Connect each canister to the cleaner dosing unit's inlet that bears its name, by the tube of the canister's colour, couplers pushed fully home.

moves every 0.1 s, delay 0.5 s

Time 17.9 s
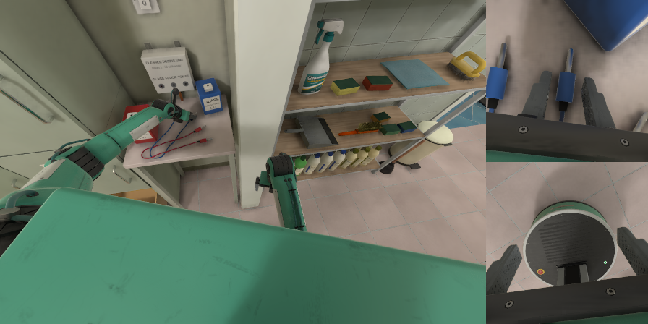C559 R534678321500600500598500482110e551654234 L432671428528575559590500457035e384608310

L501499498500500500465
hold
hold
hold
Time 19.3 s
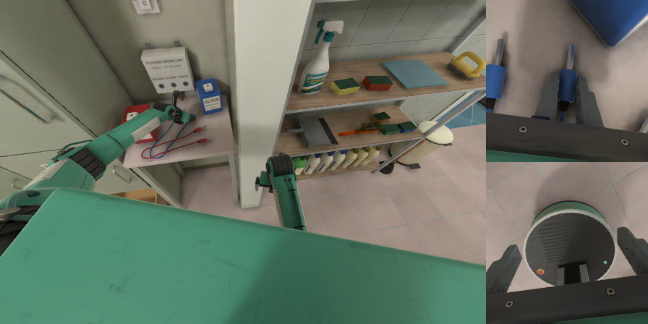C559 R534678321500600500598500482110e551654234 L432673428528576559589503454018e384608311

L503487499502514514500
L504487499502514514500
L505486498502514513500
L505486498503514513500
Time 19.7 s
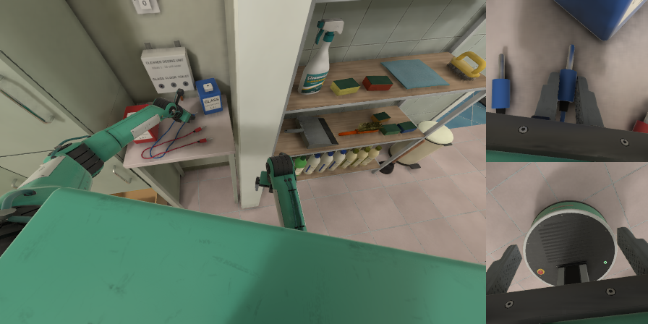C559 R534678321500600500598500482110e551654234 L432670427524579557578519440018e383604313

L505485498503514514500
L506485499502514514500
L506484499502514514500
L507484499502514513500
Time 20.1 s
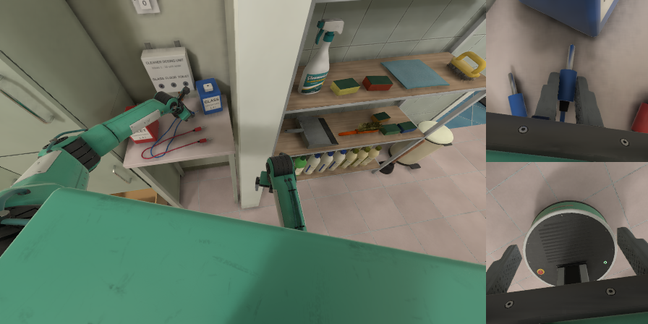C559 R534678321500600500598500482110e551654234 L433665427519582554558535427018e383600315

L507483499503514513500
L507483499503514514500
L508482499502514514500
L509482500502514514500
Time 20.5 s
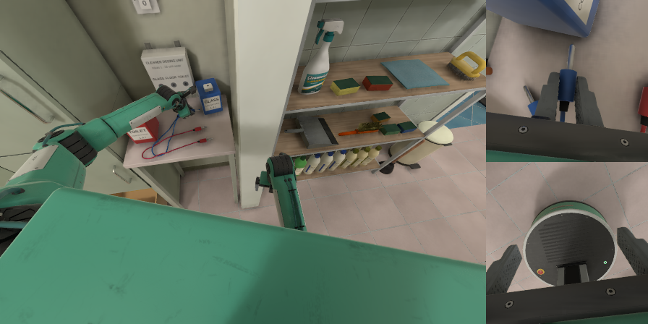C559 R534678321500600500598500482110e551654234 L435659427514583554533547418018e383596318

L509481500503513513500
L510481500503514513500
L510481501503514513500
L510481501503514514500
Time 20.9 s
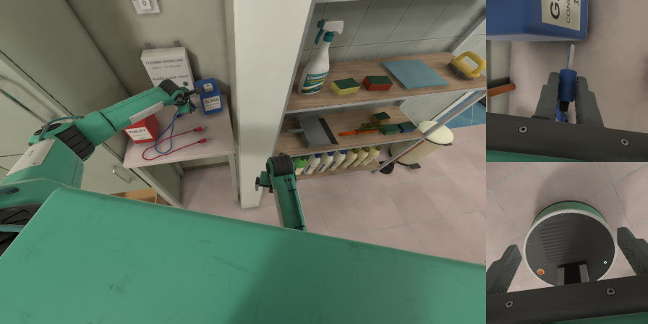C559 R534678321500600500598500482110e551654234 L438653427508583555505555416018e383592320

L511481501502514514500
L511481502502514514500
L511481502503513513500
L511481502503514513500
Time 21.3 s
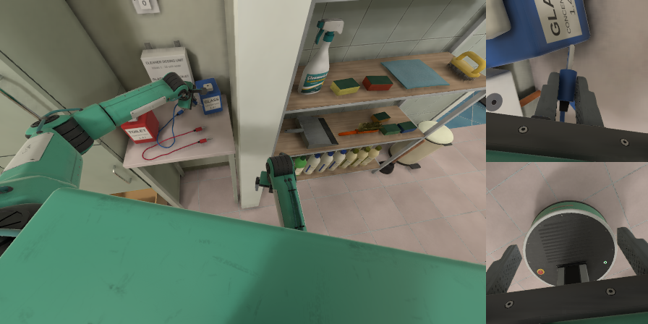C559 R534678321500600500598500482110e551654234 L442645428503582557477556420018e384588323

L511481503503514514500
L511481504503514514500
L512481505503514513500
L511483506503514513500
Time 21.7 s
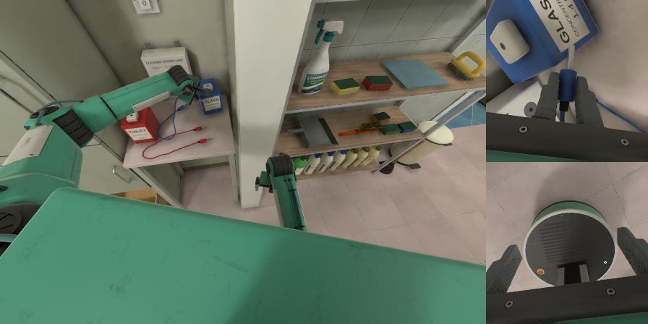C559 R534678321500600500598500482110e551654234 L446638429499580560450551430018e386583326

L511484507504513514500
L510485507504513514500
L509486508503514514500
L509487510503514514500
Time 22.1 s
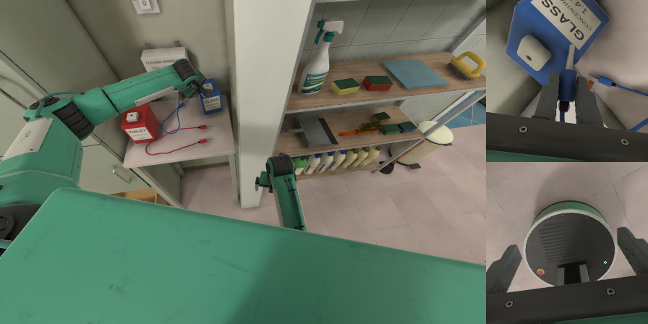C559 R534678321500600500598500482110e551654234 L450630431496577564428542445018e389579329

L508490512503513514500
L506493513504513513500
L504496513503512512500
L503497511503510510500
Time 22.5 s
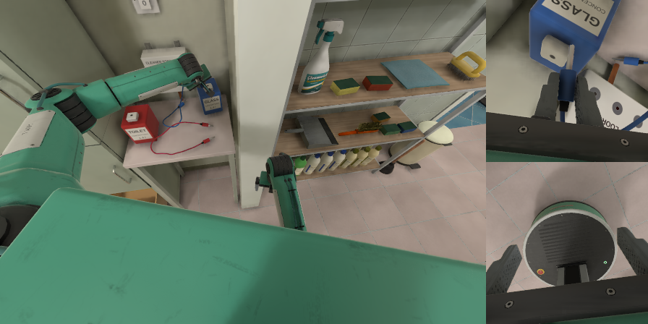C559 R534678321500600500598500482110e551654234 L454624434494572569411527463018e392575332

L502498508502507507500
L501500505501504504500
L500499502501502502500
hold
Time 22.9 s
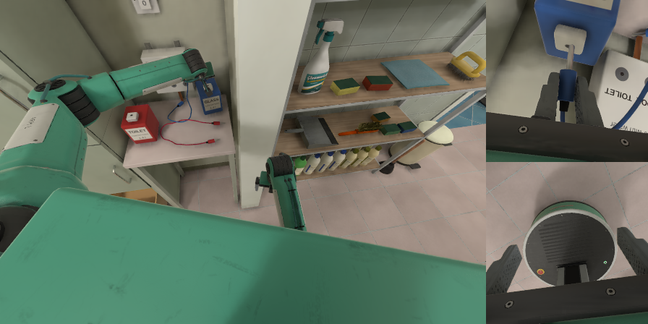C559 R534678321500600500598500482110e551654234 L457621440494568573402510482018e395573335

hold
hold
L501501502500500501500
L502503506
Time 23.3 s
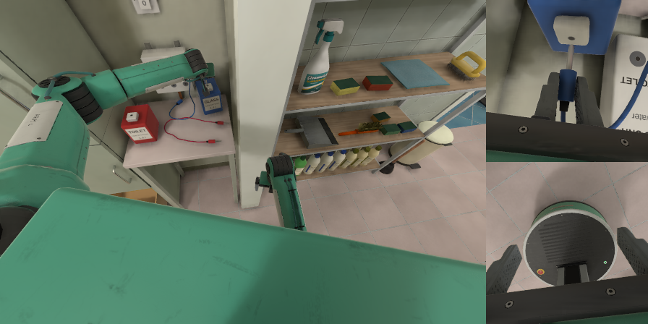C559 R534678321500600500598500482110e551654234 L457621444494566575400501491018e397572335

L502506508500500501500
L501509508
L501509504501500501500
L501508500
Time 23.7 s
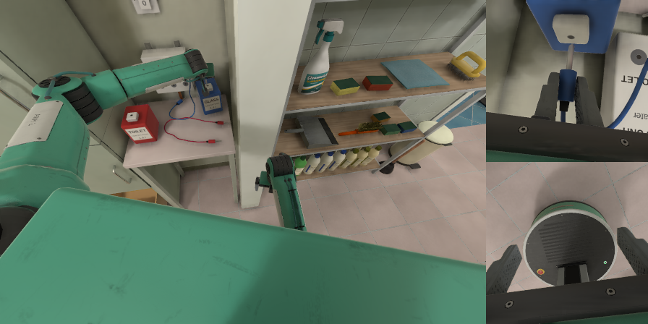C559 R534678321500600500598500482110e551654234 L457621444494565575400501492018e397572336

L500507498
L500507498
L501507499
L501508500499500500500
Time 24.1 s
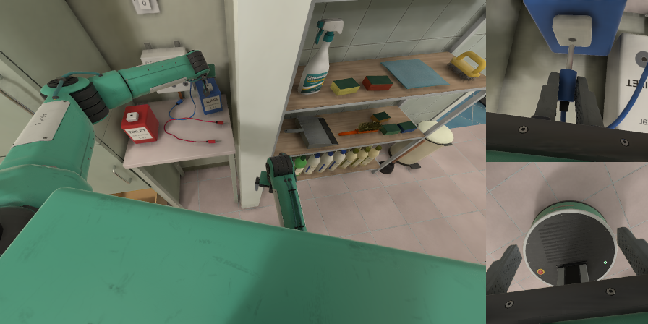C559 R534678321500600500598500482110e551654234 L457625448494566575400499492018e400574337

L500507500
L500507500
hold
hold
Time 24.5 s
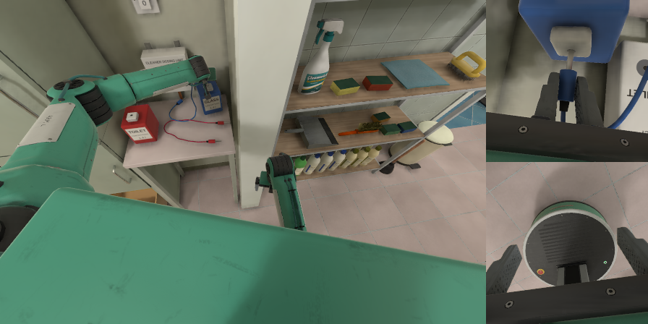C559 R534678321500600500598500482110e551654234 L457628448493565576400499492018e401576337

hold
L500504500
L500507500499500501500
L499513501
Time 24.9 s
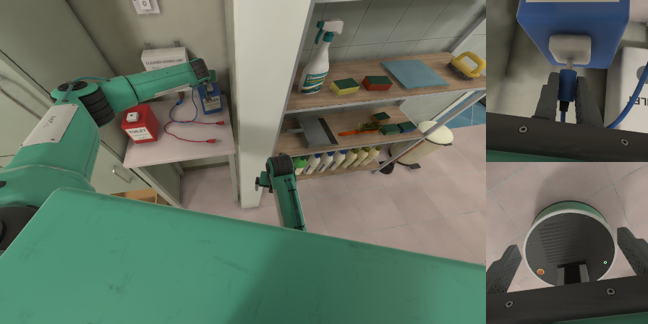C558 R533678321500600500598500482110e551654235 L457630449493565575400499492018e402576337

L499518501498500501500
L498524502
L498527503496500501500
L498525503
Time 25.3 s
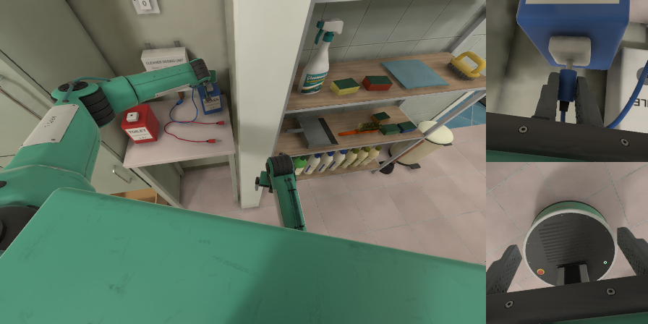C558 R533678321500600500598500482110e551654235 L457631449493565575400499492018e402576338

L498523503496500501500
L497523503
L497523503497500501500
L497522502
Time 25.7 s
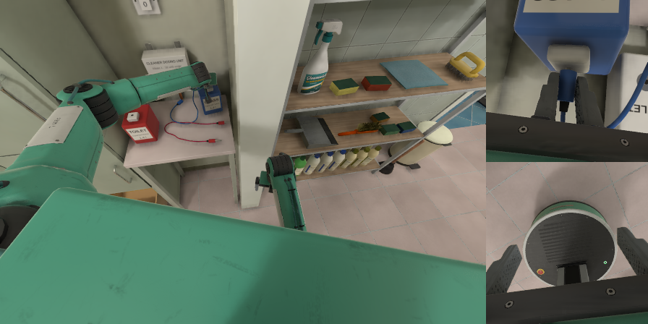C558 R533678322500600500598500482110e551654236 L457634450493565575400499492019e403578339

L498521502498499500500
hold
L498521502
hold
